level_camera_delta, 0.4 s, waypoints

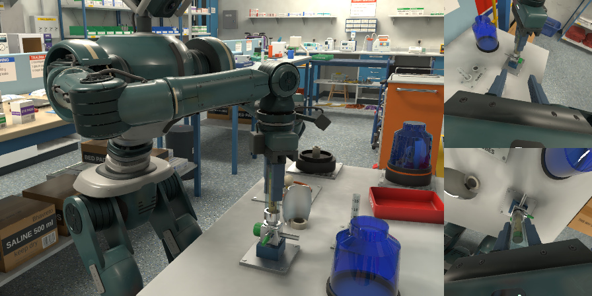R 97 294 752, 0 100 0, 21 0 -98, 29. L 120 235 913, -15 58 -80, -98 0 19, 45. Base. Camera 433, 0 27 96, 100 0 0

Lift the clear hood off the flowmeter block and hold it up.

R499476500500500501493 L500500500 B500500500
